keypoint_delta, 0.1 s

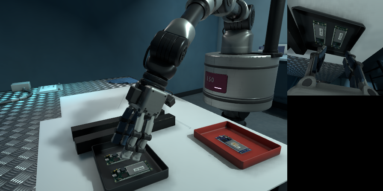R -52 249 409, -44 88 -19, 41 0 -91, 64. Camera 340, -1 29 96, 100 4 0

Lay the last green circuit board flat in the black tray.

R499460500501502504504501496
